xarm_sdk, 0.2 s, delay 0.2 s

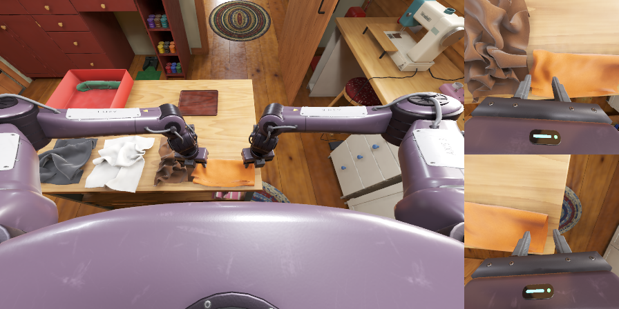R 385 -88 57, 4 6 -100, 17 -98 -5, 47. L 383 141 62, 5 -6 -100, -10 -99 5, 43. Base. Head 0 63. Camera 97 0 699, 46 0 -89, 0 -100 0
right.set_servo_cartesian([385.4, -87.9, 56.8, -176.9, -3.0, 9.5])
right.set_gripper_position(361)
left.set_servo_cartesian([383.3, 141.4, 61.9, 176.8, -3.4, -5.5])
left.set_gripper_position(333)
base.move(0.0, 0.0, 0.0)
head.move(0.0, 63.0)

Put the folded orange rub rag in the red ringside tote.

right.set_servo_cartesian([377.2, -80.6, 55.4, -178.0, -3.3, 21.0])
left.set_servo_cartesian([375.4, 135.9, 59.4, 177.7, -3.3, -18.0])
left.set_gripper_position(356)
base.move(0.0, -0.1, 0.0)
